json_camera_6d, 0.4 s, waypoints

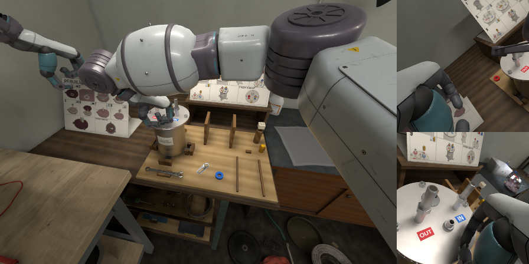R -145 -24 575, 0 76 64, 93 -23 28, 0, tips 23 43 133, 28 70 136, 9 56 87. L -410 -154 506, -1 77 64, -38 59 -71, 11, tips 24 -36 133, 26 -80 135, 9 -54 93. Base. Head 11 40. Camera 577, 0 -77 -64
{"right": {"position": [-0.145, -0.024, 0.575], "rotation": [-0.362, -0.601, 0.713, 0.932, -0.234, 0.276], "gripper": 0.000, "thumb": [0.023, 0.043, 0.133], "index": [0.028, 0.070, 0.136], "middle": [0.009, 0.056, 0.087]}, "left": {"position": [-0.410, -0.154, 0.506], "rotation": [0.925, 0.247, -0.288, -0.379, 0.591, -0.712], "gripper": 0.011, "thumb": [0.024, -0.036, 0.133], "index": [0.026, -0.080, 0.135], "middle": [0.009, -0.054, 0.093]}, "base": [0.000, 0.000, 0.000], "head": [0.189, 0.694]}

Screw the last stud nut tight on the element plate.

{"right": {"position": [-0.145, -0.024, 0.576], "rotation": [-0.361, -0.600, 0.714, 0.933, -0.233, 0.275], "gripper": 0.007, "thumb": [0.025, 0.037, 0.133], "index": [0.027, 0.075, 0.136], "middle": [0.009, 0.056, 0.086]}, "left": {"position": [-0.410, -0.155, 0.507], "rotation": [0.925, 0.247, -0.288, -0.379, 0.591, -0.712], "gripper": 0.011, "thumb": [0.024, -0.036, 0.133], "index": [0.026, -0.080, 0.135], "middle": [0.009, -0.054, 0.093]}, "base": [0.000, 0.000, 0.000], "head": [0.188, 0.694]}
